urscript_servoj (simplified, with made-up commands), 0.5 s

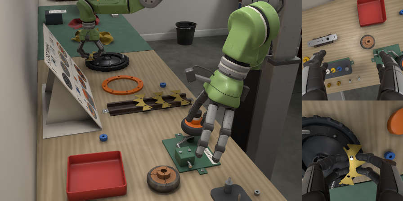R joints 30 32 6 47 148 102 131, 534 -458 855, 0 0 -100, 98 -21 0, 17, tips 18 -18 131, 18 15 131, -18 16 131, -18 -16 131. L joints 55 8 21 96 137 148 148, 399 527 1030, 32 -1 -95, -26 -96 -8, 126, tips 18 74 147, 18 -74 147, -18 -74 147, -18 74 147. Torso joints 838. Base. Camera 677 1061 1438, -25 -84 -48, -96 28 1
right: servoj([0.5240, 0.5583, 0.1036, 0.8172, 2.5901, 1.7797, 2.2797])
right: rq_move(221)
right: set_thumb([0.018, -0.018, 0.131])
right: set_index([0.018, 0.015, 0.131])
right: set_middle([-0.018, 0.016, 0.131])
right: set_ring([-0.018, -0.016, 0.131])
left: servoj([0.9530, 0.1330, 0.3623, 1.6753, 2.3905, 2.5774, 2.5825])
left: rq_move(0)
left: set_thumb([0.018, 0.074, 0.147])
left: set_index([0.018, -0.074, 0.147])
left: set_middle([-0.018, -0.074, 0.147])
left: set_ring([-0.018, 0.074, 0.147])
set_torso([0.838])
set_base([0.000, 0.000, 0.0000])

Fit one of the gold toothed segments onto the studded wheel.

right: servoj([0.5237, 0.5903, 0.0661, 0.7740, 2.6199, 1.7126, 2.3104])
right: rq_move(252)
right: set_thumb([0.018, -0.013, 0.128])
right: set_index([0.018, 0.007, 0.127])
right: set_middle([-0.018, 0.007, 0.127])
right: set_ring([-0.018, -0.006, 0.126])
left: servoj([0.9517, 0.1337, 0.3619, 1.6748, 2.3902, 2.5768, 2.5838])
set_base([0.000, 0.000, -0.0001])
